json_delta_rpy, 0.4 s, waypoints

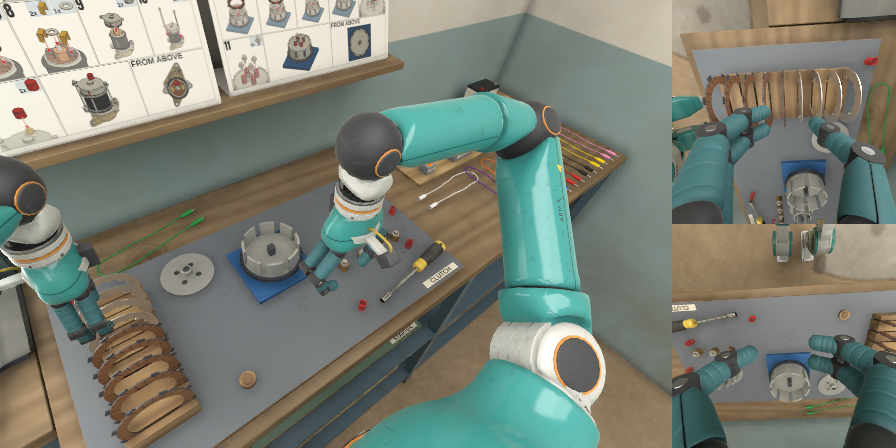R 356 -109 236, 0 0 -100, 0 100 0, 51, tips 0 -36 134, 12 32 131, -12 32 131. L 522 215 193, -1 0 -100, 99 -10 -1, 43, tips 0 37 146, 12 -23 147, -12 -23 147. Base. Camera 130 133 692, 50 -47 -73, -60 -79 9

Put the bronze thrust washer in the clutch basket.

{"right": {"position": {"x": -0.1, "y": -0.1, "z": 0.0}, "grip": 0.37, "thumb": {"thumb_x": 0.0, "thumb_y": 2.1, "thumb_z": -0.6}, "index": {"index_x": 0.0, "index_y": -1.0, "index_z": -0.7}, "middle": {"middle_x": 0.0, "middle_y": -1.0, "middle_z": -0.7}}, "left": {"position": {"x": 1.7, "y": -0.3, "z": -7.0}, "rotation": {"roll": 0.0, "pitch": 0.0, "yaw": 5.2}, "grip": 0.13, "thumb": {"thumb_x": 0.0, "thumb_y": -18.9, "thumb_z": -0.6}, "index": {"index_x": 0.0, "index_y": 8.2, "index_z": -0.4}, "middle": {"middle_x": 0.0, "middle_y": 8.2, "middle_z": -0.4}}}
